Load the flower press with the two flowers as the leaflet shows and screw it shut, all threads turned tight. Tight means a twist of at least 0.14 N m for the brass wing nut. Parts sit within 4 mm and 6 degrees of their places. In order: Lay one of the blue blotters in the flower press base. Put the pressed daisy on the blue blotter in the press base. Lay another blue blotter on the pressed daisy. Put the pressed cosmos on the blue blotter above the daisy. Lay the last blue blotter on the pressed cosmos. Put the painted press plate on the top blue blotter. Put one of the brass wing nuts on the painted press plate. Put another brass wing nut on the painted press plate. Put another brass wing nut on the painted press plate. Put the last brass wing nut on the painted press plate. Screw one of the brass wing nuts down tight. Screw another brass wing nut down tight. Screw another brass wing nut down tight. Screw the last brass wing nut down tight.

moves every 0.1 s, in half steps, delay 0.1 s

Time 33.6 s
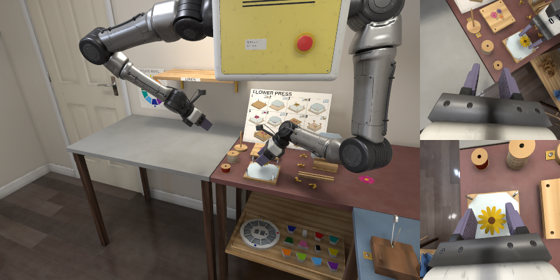C525 R547637492439577519529500596057e604587408 L492600506562571533547500412040e401514488

R502528499500500500496
R502554499
R502554499
R500534500500500500510
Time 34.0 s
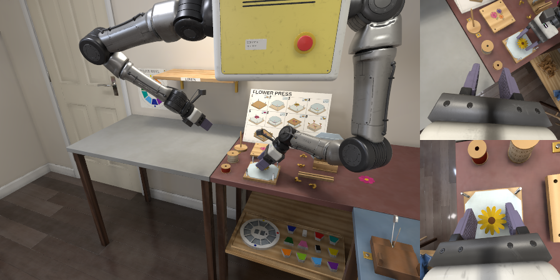C525 R547645492439577519529500596057e604587410 L491600506562571533547500412040e401514488

R499516498500500500508
R500506500
hold
hold
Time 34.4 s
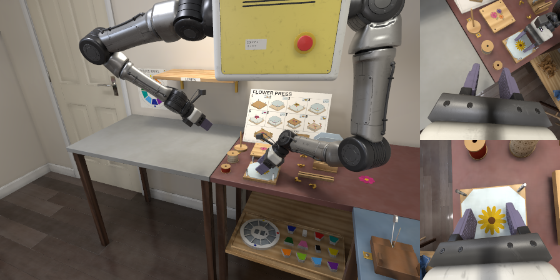C525 R547647492439577519529500596067e604587411 L491600506562571533547500412040e401514488

R500500500
hold
hold
R503468500
R510436502e504496483
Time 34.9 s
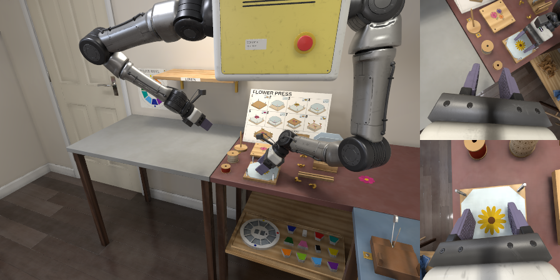C525 R547645492439577519529500596065e605587410 L491600506562571533547500412040e401514488

R542422509501502502500e522494483
R577426518501504502500e546494489
R606434524503506503500
R617442528503506503463
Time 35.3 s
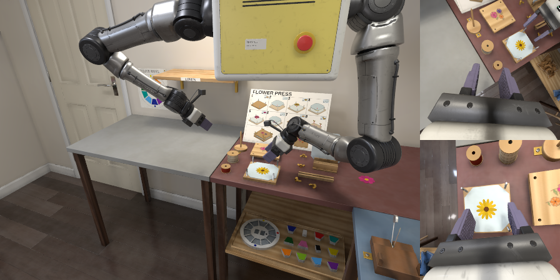C525 R561630495438576521532499595065e613586408 L491600506562571533547500412040e401514488

R622450527503504503500
R623454528503504503500e576484508
R624456530503506503500e570482510
R623458528503506503500e570480510
